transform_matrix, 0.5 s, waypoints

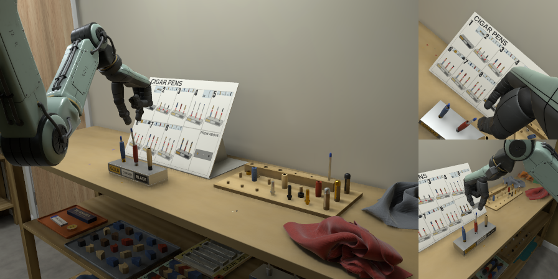R 423 429 188, 5 3 -100, 89 45 5, 9, tips 19 36 149, 21 76 150, 8 52 90, -13 48 80. Camera 134 -702 414, 41 88 -26, 90 -43 -4
matrix: -0.448 0.893 0.047 0.423 0.894 0.447 0.029 0.429 0.005 0.055 -0.998 0.188; gripper: 0.009; thumb: 0.019 0.036 0.149; index: 0.021 0.076 0.150; middle: 0.008 0.052 0.090; ring: -0.013 0.048 0.080

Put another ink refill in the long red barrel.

matrix: -0.447 0.888 0.109 0.415 0.894 0.445 0.049 0.431 -0.005 0.119 -0.993 0.173; gripper: 0.004; thumb: 0.020 0.040 0.149; index: 0.021 0.072 0.149; middle: 0.008 0.052 0.089; ring: -0.013 0.048 0.079
